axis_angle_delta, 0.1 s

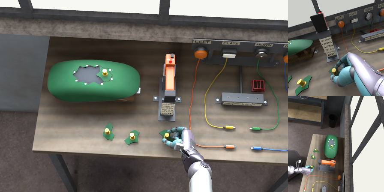R 518 -247 22, 28 70 -66, 92 -40 -4, 11, tips 15 28 125, 15 65 125, 6 44 74, -10 40 66, -21 39 60. Camera -95 -200 1649, 42 3 -90, 9 -100 1

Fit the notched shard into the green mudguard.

position: 0.1 -0.1 0.0; gripper: 0.2; thumb: 0.0 0.7 0.0; index: 0.0 -0.5 0.0; middle: 0.0 0.0 0.0; little: 0.0 0.0 0.0
